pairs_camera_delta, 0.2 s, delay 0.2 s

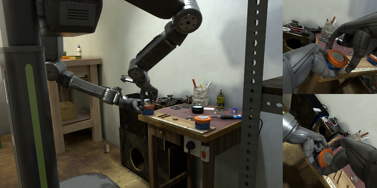R 30 51 1038, 4 98 18, 55 -17 82, 72, tips 13 -3 104, 19 82 106, 5 81 105, -8 36 48, -18 35 44. L 27 82 1048, 61 54 -58, -74 15 -65, 32, tips 13 -9 105, 13 -68 105, 5 -38 53, -9 -36 47, -18 -35 43. Base. Camera 858, -4 -98 -19

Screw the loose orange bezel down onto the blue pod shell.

R: position x=+0 y=-2 z=+0 rotation rx=-1.8 ry=-58.0 rz=-11.0 grip=+6 thumb thumb_x=+0 thumb_y=-4 thumb_z=+0 index index_x=+0 index_y=+1 index_z=+0 middle middle_x=+1 middle_y=+3 middle_z=+0 ring ring_x=+0 ring_y=-1 ring_z=+5 little little_x=+1 little_y=-2 little_z=+4 | L: position x=+0 y=+0 z=+0 grip=-15 thumb thumb_x=+2 thumb_y=-23 thumb_z=-3 index index_x=+1 index_y=+23 index_z=-5 middle middle_x=+0 middle_y=+0 middle_z=+0 ring ring_x=+0 ring_y=+1 ring_z=+0 little little_x=+0 little_y=+0 little_z=+0 | base forward=+0 left=+0 turn_left=+0.0
